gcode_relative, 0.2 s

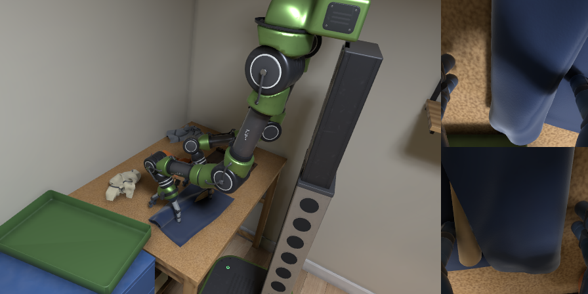R 359 -48 23, 6 -1 -100, 99 -14 6, 124, tips 0 -71 145, 12 70 147, -12 70 147. L 416 150 24, 8 -1 -100, -99 14 -8, 124, tips 0 71 146, 12 -69 146, -12 -70 146. Base. Camera -36 956 939, 25 -81 -52, -92 -37 13

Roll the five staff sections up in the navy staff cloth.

T1 G91 G1 X-0.2 Y0.8 Z-3.3 A0.4 B2.2 C0.0 S123.8
T2 G91 G1 X0.3 Y0.2 Z-2.4 A0.3 B0.6 C0.0 S123.9
